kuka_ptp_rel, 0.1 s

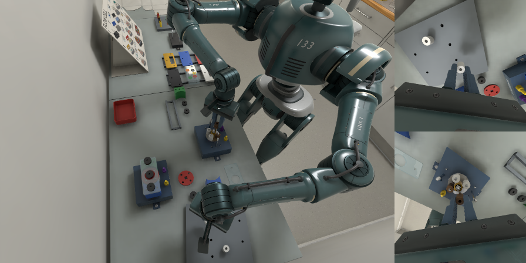R joints 100 14 -103 105 -84 78 65, 375 10 112, 1 0 -100, 42 -91 0, 16. L joints 83 32 -86 58 84 -87 -129, 598 263 72, 0 1 -100, 42 -91 -1, 16. Torso joints 410. Base. Camera 713 322 711, -35 -44 -83, -82 56 4

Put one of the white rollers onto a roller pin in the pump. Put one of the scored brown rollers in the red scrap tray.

R: PTP_REL {A1 0.95, A2 0.68, A3 1.02, A4 -0.39, A5 1.29, A6 1.18, A7 -1.06}
R: GRIP(0.0)
L: PTP_REL {A1 0.29, A2 0.78, A3 0.37, A4 4.94, A5 0.01, A6 -1.01, A7 4.11}
L: GRIP(0.0)
